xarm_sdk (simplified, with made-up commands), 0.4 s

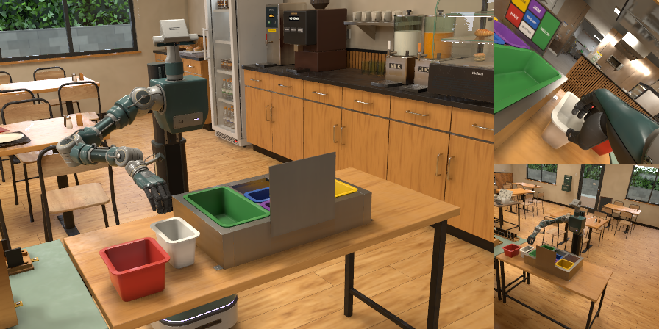R 619 -307 137, 38 6 -92, 91 16 39, 28, tips 15 25 124, 21 68 125, 4 68 125, -13 69 122, -28 71 110. Base. Camera 2056 -808 756, -83 47 -31, 50 86 -4
arm.set_servo_cartesian([618.8, -306.7, 137.1, 157.1, 0.1, 100.0])
arm.set_gripper_position(247)
arm.move_thumb(15.3, 25.3, 124.2)
arm.move_index(21.2, 68.3, 125.3)
arm.move_middle(4.4, 68.1, 124.8)
arm.move_ring(-12.7, 68.7, 121.5)
arm.move_little(-27.6, 70.9, 109.6)
base.move(0.0, 0.0, 0.0)

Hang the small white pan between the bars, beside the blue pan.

arm.set_servo_cartesian([621.7, -312.1, 102.9, 157.1, 0.1, 99.4])
arm.set_gripper_position(248)
arm.move_thumb(15.3, 25.4, 124.2)
arm.move_index(21.8, 68.6, 125.0)
arm.move_middle(4.4, 67.4, 124.8)
arm.move_ring(-12.7, 69.0, 121.9)
arm.move_little(-27.5, 70.9, 109.6)
base.move(0.0, -0.1, 0.0)
